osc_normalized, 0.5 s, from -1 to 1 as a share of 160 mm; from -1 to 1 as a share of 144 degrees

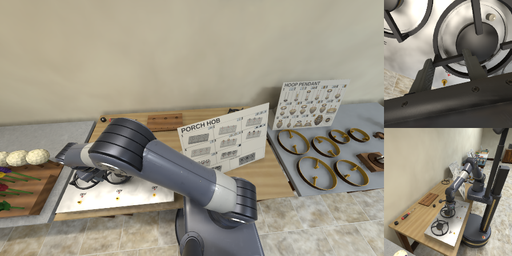R 236 546 139, 0 1 -100, 71 -70 -1, 50. Base. Camera 14 150 778, 59 -5 -81, -9 -100 0

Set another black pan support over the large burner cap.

[0.004, -0.003, -0.103, 0.000, 0.000, 0.000, 0.28, 0.000, 0.000, 0.000]
